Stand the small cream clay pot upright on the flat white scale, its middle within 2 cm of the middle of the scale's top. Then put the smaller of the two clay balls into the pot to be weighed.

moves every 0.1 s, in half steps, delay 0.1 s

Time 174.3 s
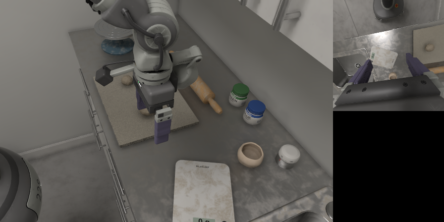C546 R498613349500600500459500591094e429507334

hold
R507508505500502498500
R523520511501502492500
R547540524504506484500
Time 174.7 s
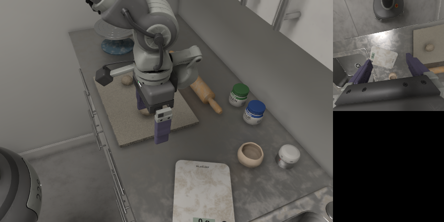C546 R498613349500600500460500591094e429507334

R572558535507510475500
R589574545508514465500
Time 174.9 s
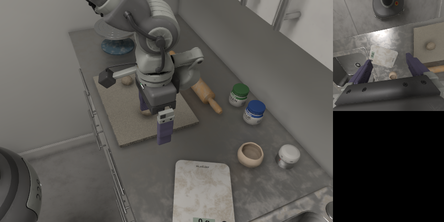C546 R500615351503600500460501592094e431508335

R600582551511516459500
R602584551512518455500
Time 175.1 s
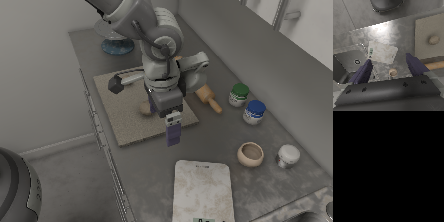C546 R506621354510599502463502593094e435510337

R602582551512518453500
R601578549512518451500
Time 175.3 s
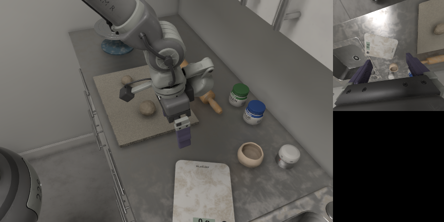C546 R514627358521598504468503595094e440514340

R599576549510518449500
R599574547510518449500
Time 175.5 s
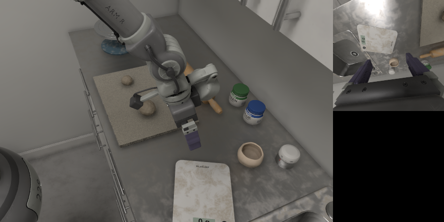C546 R522633361532595506473503596094e445518344

R597574546510518449500
R599574547510516449500
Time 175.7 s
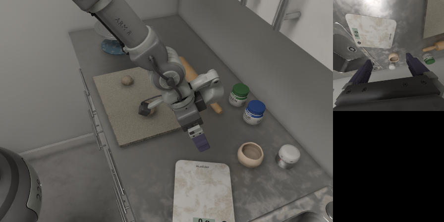C546 R529639365544590506478504597094e449522350

R599578545510516449500
R601580545510516451500
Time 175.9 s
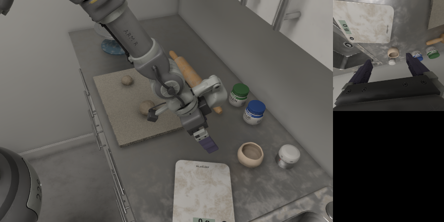C546 R536645368555583506483504598094e453529356

R603584543510516451500
R602586541510514455500
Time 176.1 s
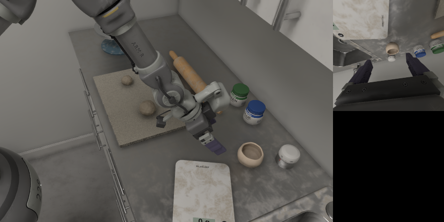C546 R544651372565576506488503599094e457537363

R596588536507512459500
R581578528506510468500
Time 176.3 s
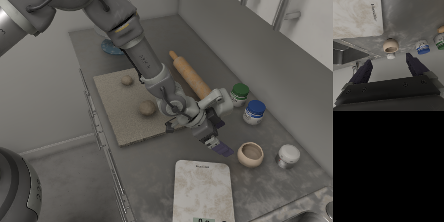C546 R552657375573568505492501600094e461548370

R560564520
R539542513
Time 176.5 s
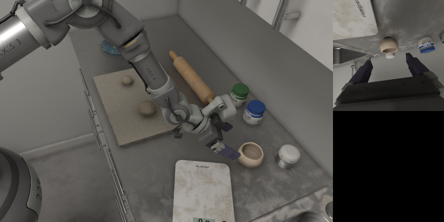C546 R559664377579561504495500600094e463559375

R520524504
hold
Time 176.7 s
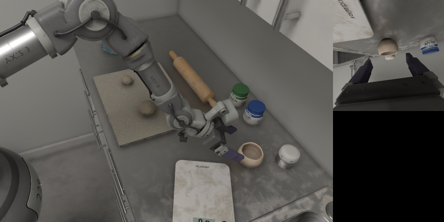C546 R563668379582558503496500600094e465566376

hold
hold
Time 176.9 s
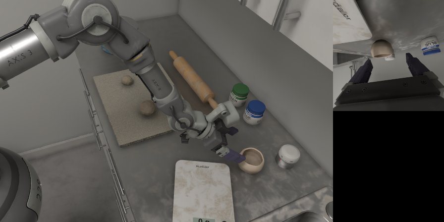C546 R564669379582557503496500600094e465567377

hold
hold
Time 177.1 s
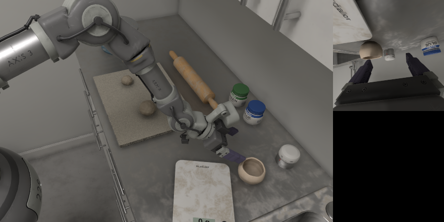C546 R564669379582557503496500600094e465568377

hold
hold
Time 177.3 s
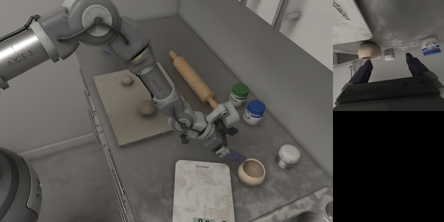C546 R564669379582557503496500600094e465568377

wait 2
R502502484500500502500
R506504465499500506500
R514510433499500512500
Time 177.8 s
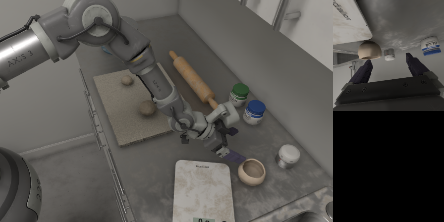C546 R564669378582557503496500600094e466568376

R523518412500500516500
R539538416500500518500
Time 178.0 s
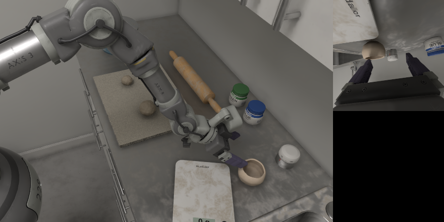C546 R565670373580560503496500600094e467567374

R555554434500500516500
R561564461
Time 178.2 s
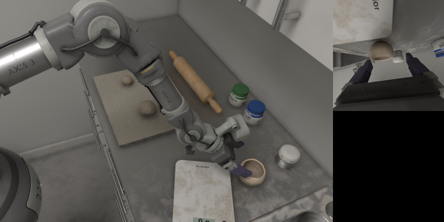C546 R568673367577563503497500600094e471567367

R561562481
R547550494
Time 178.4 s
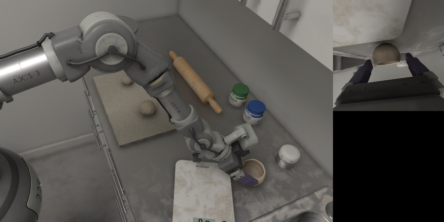C546 R573678364575566502497500600094e475572362

R534536500500500500481
R522522501
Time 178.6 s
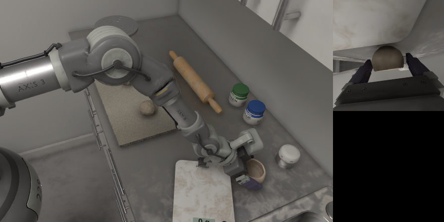C546 R577682363575566502497500600094e477578361

R512512501
hold
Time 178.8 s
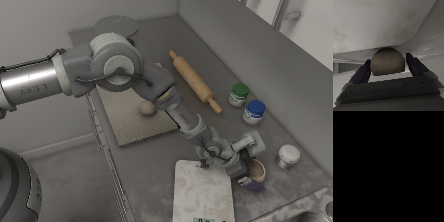C546 R579684363575566502497500600094e478581360

hold
hold
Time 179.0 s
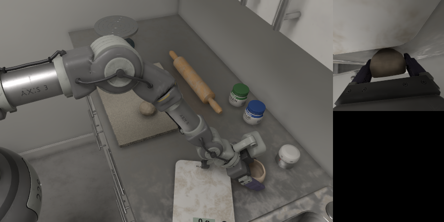C546 R579684363575566502497500600081e478582360

hold
hold
R500500500500500500492
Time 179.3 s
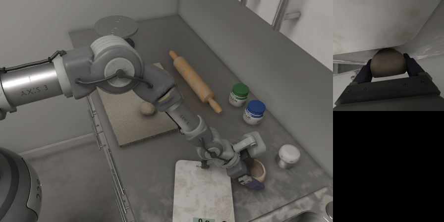C546 R579684363575566502497500600081e478582360

hold
hold
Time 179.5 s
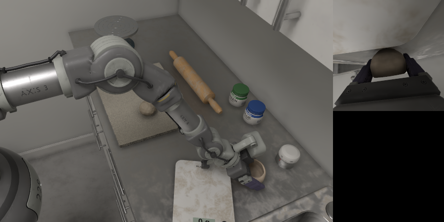C546 R579684363575566502497500600081e478582360

R500480500500500500504
R494456499500498500500
R477426491500496500500
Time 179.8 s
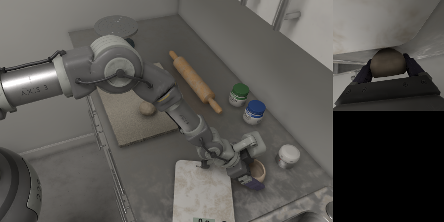C546 R579683363575566502497500600081e478582360

R452410480500494500500
R420420466500492500500
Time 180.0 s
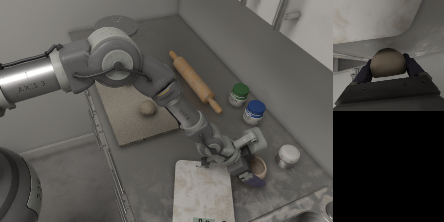C546 R578678363575566503496500600081e478578359

R393442454500490502500
R374470446500488502500
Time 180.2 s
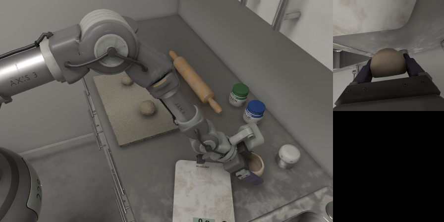C546 R572672360575566504494500600081e477568357

R364490445500488502500
R364510445502488502500
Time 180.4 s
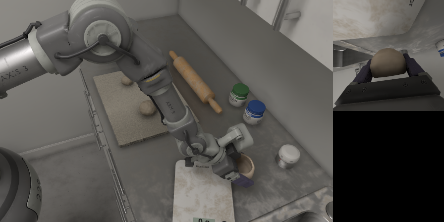C546 R563669356575566507491501600081e475560354

R372526448502488502500
R396544459
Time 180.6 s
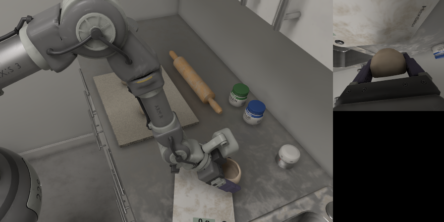C546 R552670352575566509488500599081e474555350

R427554469500494500500
R458554483500496500500
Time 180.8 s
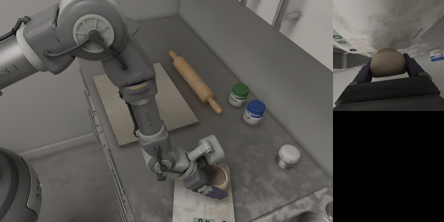C546 R544673349574566511485500599081e475553347

R479544491
hold
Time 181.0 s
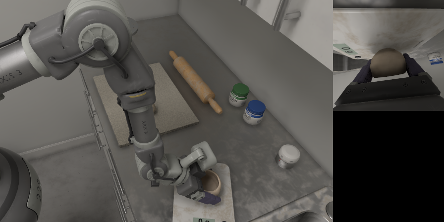C546 R541677348574566512484500599081e476556347

R496514498
R498504500
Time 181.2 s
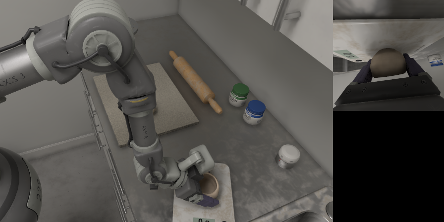C546 R541680347574566512484500599081e477559347

hold
hold
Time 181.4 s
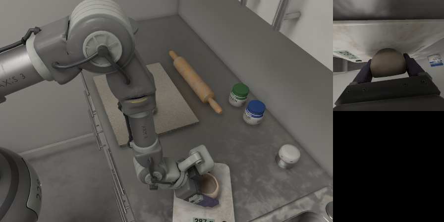C546 R541680347574566512484500599081e477559347

R498502500500500500514
hold
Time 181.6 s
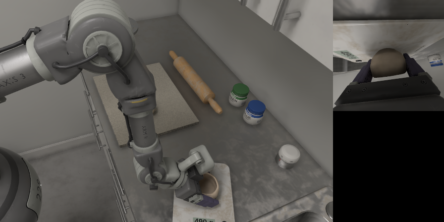C546 R541680347574566512484500599081e477559347

hold
hold
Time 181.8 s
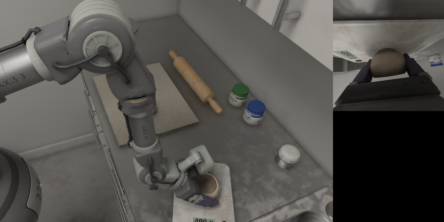C546 R541680347574566512484500599089e477559347

R500500500
hold
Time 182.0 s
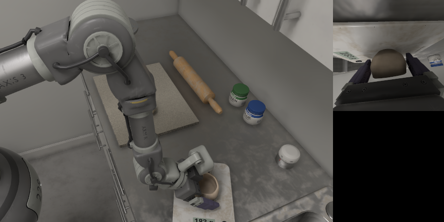C546 R541680347574566512484500599094e477559347

hold
hold
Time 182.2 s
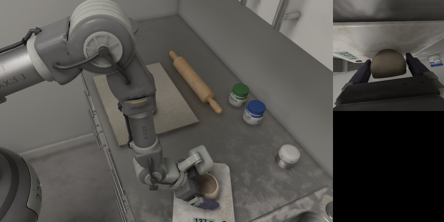C546 R541680347574566512484500599094e477559347

R494482499
R486460498
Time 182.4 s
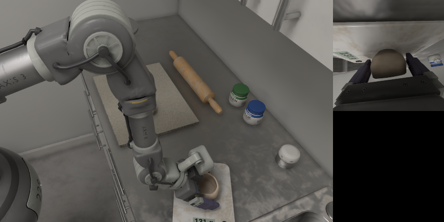C546 R541680347574566512484500599094e477559347

R472428499
R457404505500496500500
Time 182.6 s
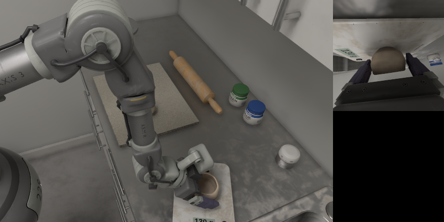C546 R540677347574566512484500599094e477557347

R437402532500490500500
R424416563500482498500
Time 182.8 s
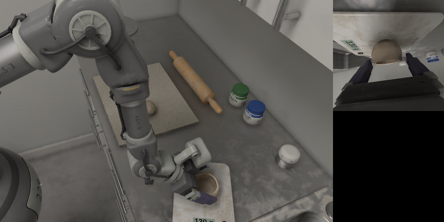C546 R537670347574566513483500599094e474551346

R414442594500476498500
R409466616500472498476
